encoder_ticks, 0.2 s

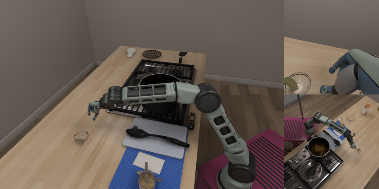R joints 53 28 24 71 144 -37 -118, 897 -580 146, 41 -2 -91, 29 -95 15, 18, tips 12 18 105, 13 61 105, 5 37 62, -8 34 56, -18 33 50. Camera 984 214 823, -36 -72 -59, -89 46 -3
2655,2364,2323,2854,3688,1621,707,18,12,18,105,13,61,105,5,37,62,-8,34,56,-18,33,50

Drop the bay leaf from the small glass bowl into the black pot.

2679,2439,2408,2790,3666,1604,619,18,12,18,105,12,61,105,5,37,62,-8,34,56,-18,33,50
